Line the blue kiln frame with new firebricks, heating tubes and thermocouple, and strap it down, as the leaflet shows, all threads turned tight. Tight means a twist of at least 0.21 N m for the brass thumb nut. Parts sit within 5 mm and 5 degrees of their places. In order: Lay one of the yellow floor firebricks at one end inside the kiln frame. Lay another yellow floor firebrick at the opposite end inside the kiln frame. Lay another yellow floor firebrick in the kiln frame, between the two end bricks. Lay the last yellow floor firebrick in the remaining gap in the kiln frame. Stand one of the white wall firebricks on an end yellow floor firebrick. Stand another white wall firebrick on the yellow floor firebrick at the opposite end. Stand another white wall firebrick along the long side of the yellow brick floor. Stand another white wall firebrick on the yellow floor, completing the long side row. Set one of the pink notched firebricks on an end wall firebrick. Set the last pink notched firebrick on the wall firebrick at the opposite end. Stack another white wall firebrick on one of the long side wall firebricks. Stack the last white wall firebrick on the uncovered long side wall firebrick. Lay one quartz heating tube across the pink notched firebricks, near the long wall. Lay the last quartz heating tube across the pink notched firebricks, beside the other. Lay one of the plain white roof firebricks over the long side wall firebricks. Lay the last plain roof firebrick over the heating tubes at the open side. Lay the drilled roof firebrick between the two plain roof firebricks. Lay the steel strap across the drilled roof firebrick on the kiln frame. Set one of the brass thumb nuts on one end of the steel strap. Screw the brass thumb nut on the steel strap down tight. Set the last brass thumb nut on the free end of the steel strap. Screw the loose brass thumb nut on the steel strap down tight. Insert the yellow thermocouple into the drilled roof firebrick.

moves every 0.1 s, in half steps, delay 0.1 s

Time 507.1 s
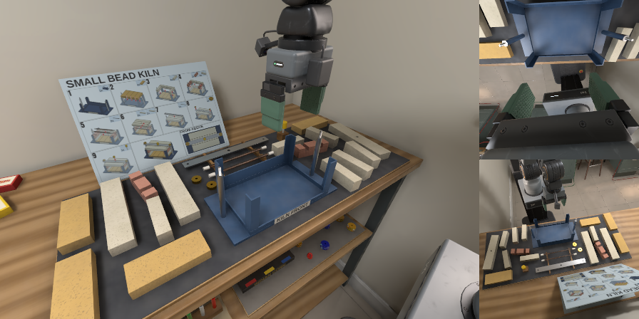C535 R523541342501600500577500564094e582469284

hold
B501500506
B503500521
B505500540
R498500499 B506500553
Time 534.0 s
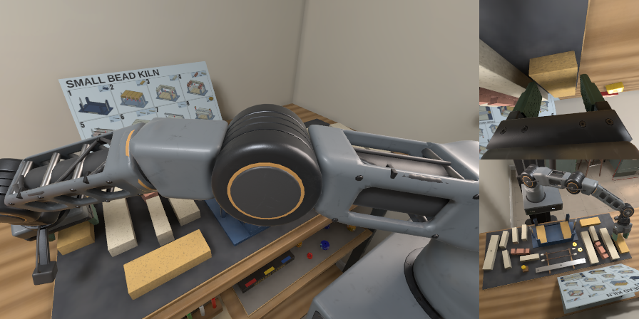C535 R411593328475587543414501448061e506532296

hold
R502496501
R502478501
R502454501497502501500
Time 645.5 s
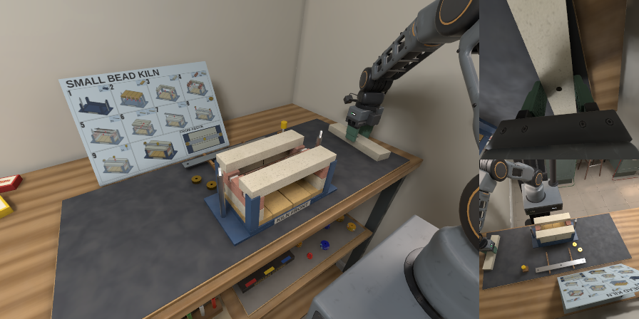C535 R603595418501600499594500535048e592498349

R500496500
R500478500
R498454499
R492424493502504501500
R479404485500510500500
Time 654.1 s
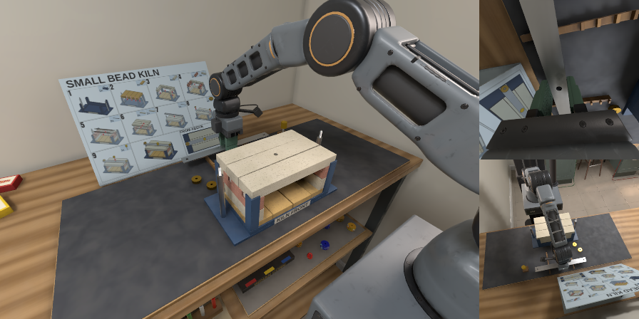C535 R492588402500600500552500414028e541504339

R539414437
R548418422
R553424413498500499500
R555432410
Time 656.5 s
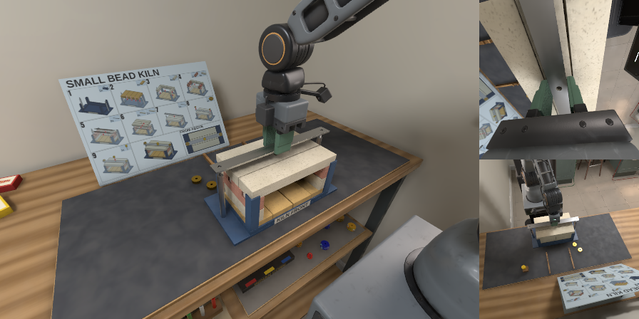C535 R520564354501600499552499414028e570470301

hold
R500506500
R500514500502500501500
R500514500
R500510500
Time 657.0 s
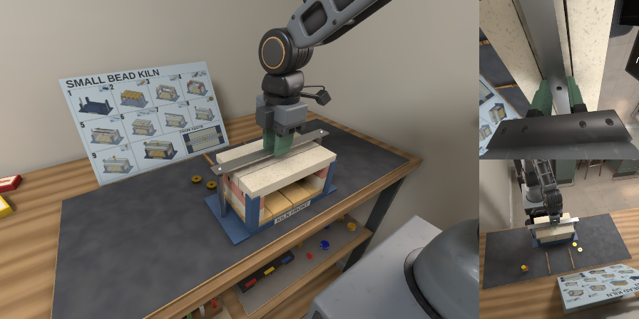C535 R520566354500600500552500414028e569470302

R500508500
hold
hold
hold
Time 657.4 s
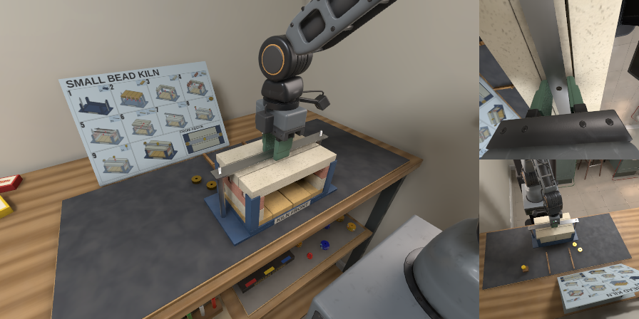C535 R520567354500600500552500414028e568470303

R500502500500500500510
hold
hold
hold
hold
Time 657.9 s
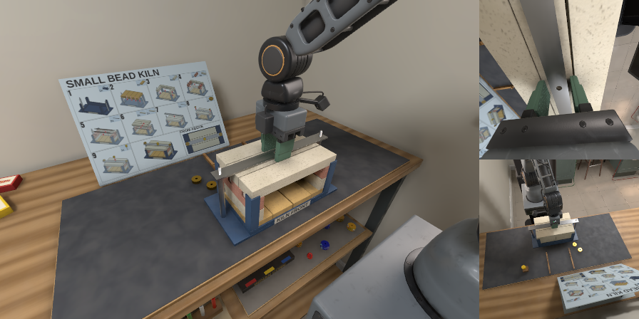C535 R520568354500600500552500414038e568470303

hold
R497490501500496500500
R488474505500490500500
R466464510500476500503
R440464516500456500500
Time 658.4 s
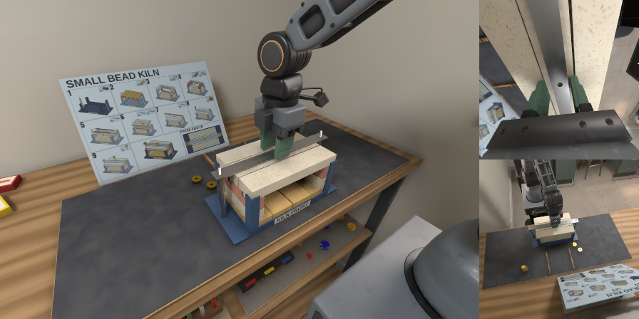C535 R518564354500600500557500418038e568470303

R421472521500442500500
R411484525500436500500
R410496526500434500500
R410508526500432500500
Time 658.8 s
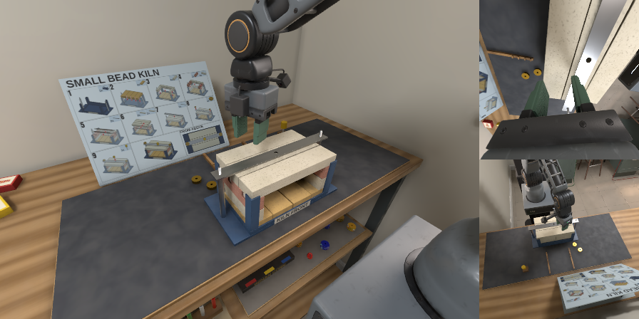C535 R501559359500600500586500450041e557475309

R411520525500432500500
R411532525500434500500
R417550523500440500500
R425570521501444503500
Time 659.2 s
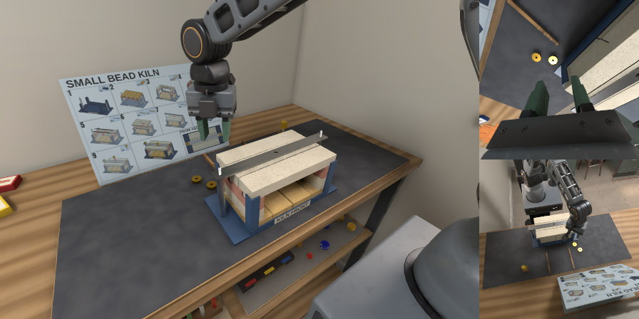C535 R481564365501600500600499497041e542486318

R442586517501454503500
R461596512502470501500
R478588506500484500500
R492566502
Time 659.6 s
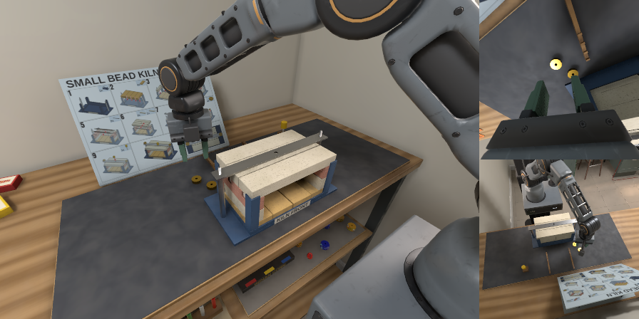C535 R470583368501600500596499527041e531499324

R500538500
R502514501
hold
hold
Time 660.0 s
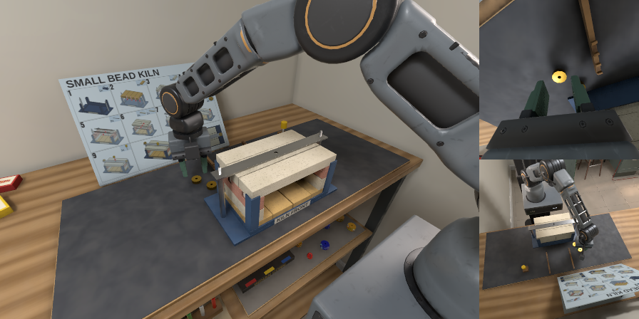C535 R469590368501600500596499528041e530501325

hold
R500514500
R500530500
R500538500
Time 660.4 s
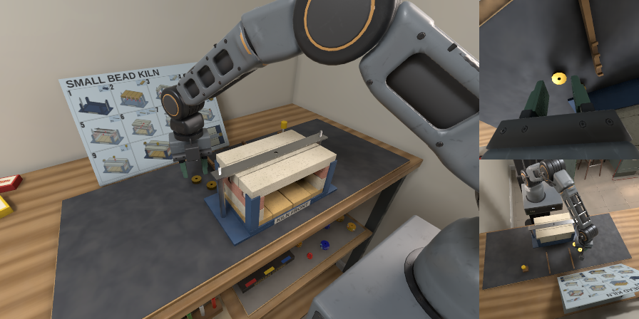C535 R470593368501600500596499528041e529502325

R503534499
R503526499
R500516500502500501472
hold
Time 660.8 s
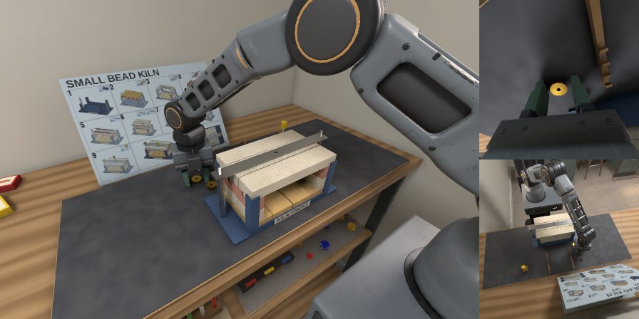C535 R470599368501600500596499528041e528504326

hold
hold
hold
hold
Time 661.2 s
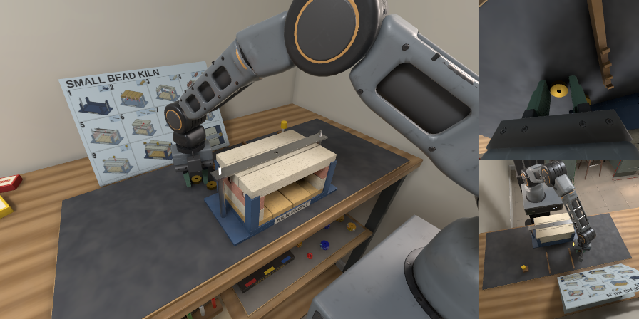C535 R470599368500600500596499528027e528504326

hold
hold
R500496500
R500478500
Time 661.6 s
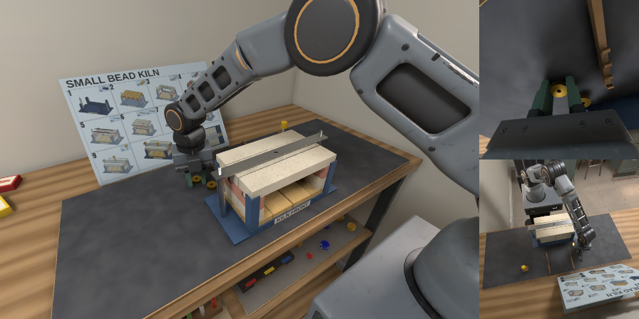C535 R470599368500600500596499528025e528504326

R500454500
R506424494500494500500
R511400485498486499500
R518390473498476499500
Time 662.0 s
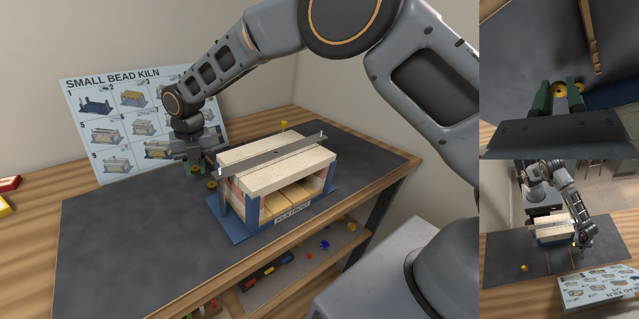C535 R471583367500600500595500533025e533496322

R525394461498464499500
R531402451500454500500
R536410442500448500500
R540422435498440499500
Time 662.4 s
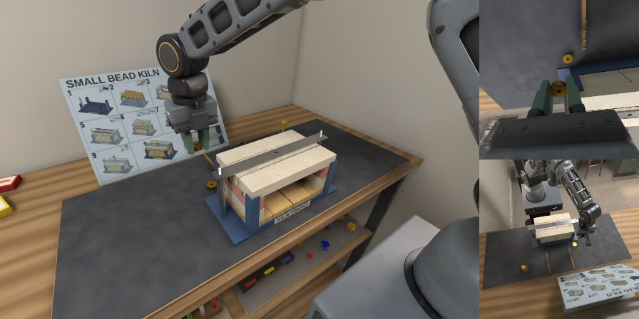C535 R477562357500600500579500561025e544483313

R544434433499436497500
R546450430499434497500
R543466430500436500500
R536494442500446500500
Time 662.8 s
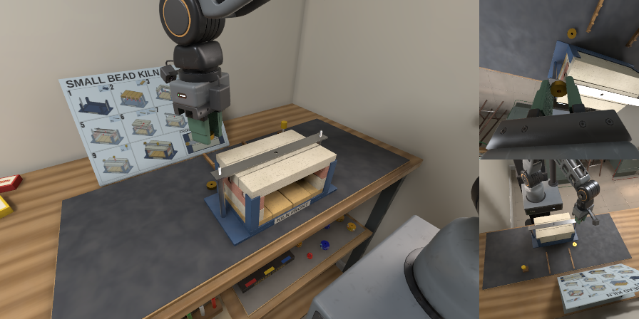C535 R486550342500600501542499591025e556474302

R526518460498460499500
R513534478498478499500
R505538491
R501524498
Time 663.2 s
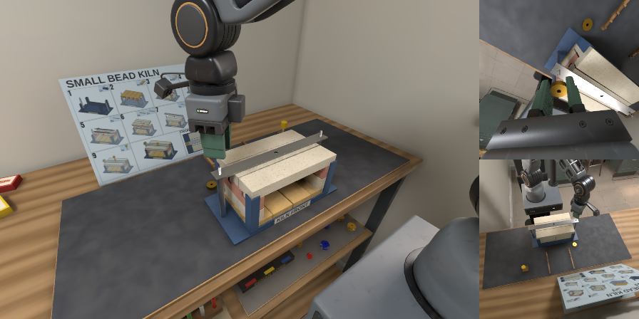C535 R490556336501600500524500597025e559472300

R500508500500500500500
hold
hold
R500510500
R502520501
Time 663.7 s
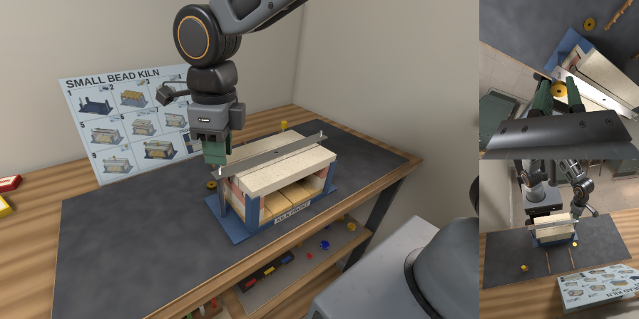C535 R490557336501600500524500597025e558473300

R500520500
R500514500
R500510500
R500508500
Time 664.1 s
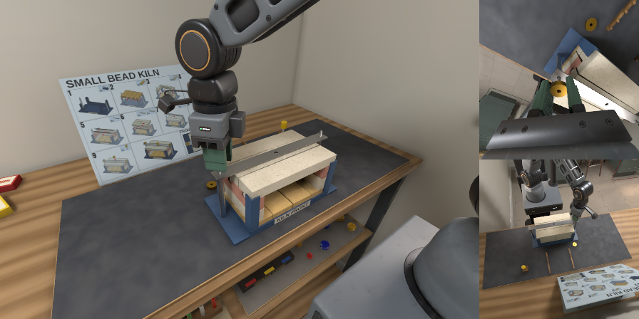C535 R490562336501600500524500597025e557473301

R500506500
R500504500
hold
hold
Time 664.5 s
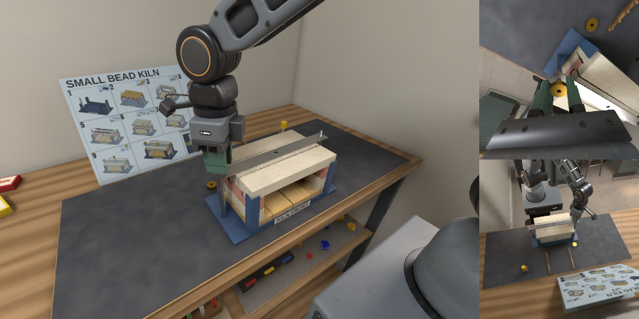C535 R490563336501600500524500597025e556473301

hold
R500506500
R500510500
R500510500
R502508501500508500500
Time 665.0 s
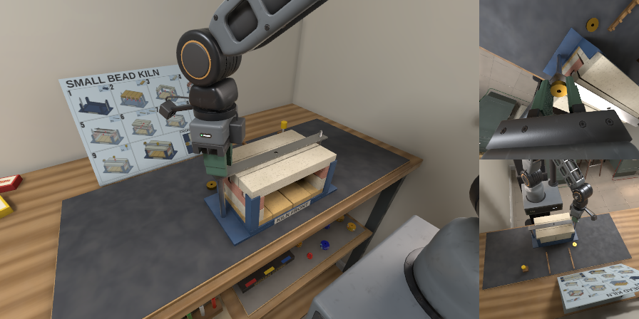C535 R490564336501600500524500597025e556474302

R502506501500546500500
R500502500500588500500
R500502500500610500500
R502502501500614500500
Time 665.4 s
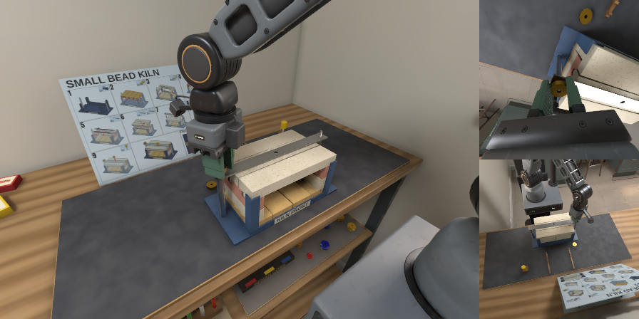C535 R490565336500600500563500578025e555474302

R502502501500614500500
R502502501500614500500
R502502501500614500500
R502502501500614500500
